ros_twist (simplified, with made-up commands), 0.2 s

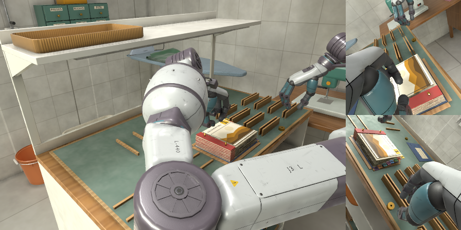R 514 -17 122, 0 0 -100, 63 78 0, 21, tips 21 48 153, 30 90 155, 6 89 155. L 517 360 127, -5 -5 -100, -37 93 -2, 14, tips 24 -34 133, 26 -83 135, 9 -54 93. Base. Camera -109 792 519, 83 -36 -43, -41 -91 -2

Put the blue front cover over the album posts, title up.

right_twist: {linear: {x: 0.000, y: -0.002, z: 0.000}, angular: {x: 0.00, y: 0.00, z: 0.00}}
right_gripper: {position: 0.021}
right_thumb: {thumb_x: 0.000, thumb_y: 0.000, thumb_z: 0.000}
right_index: {index_x: 0.000, index_y: 0.000, index_z: 0.000}
right_middle: {middle_x: 0.000, middle_y: 0.000, middle_z: 0.000}
left_twist: {linear: {x: 0.000, y: 0.000, z: 0.000}, angular: {x: 0.00, y: 0.00, z: 0.00}}
left_gripper: {position: 0.014}
left_thumb: {thumb_x: 0.000, thumb_y: 0.000, thumb_z: 0.000}
left_index: {index_x: 0.000, index_y: 0.000, index_z: 0.000}
left_middle: {middle_x: 0.000, middle_y: 0.000, middle_z: 0.000}
cmd_vel: {linear: {x: 0.005, y: 0.038}, angular: {z: 0.03}}
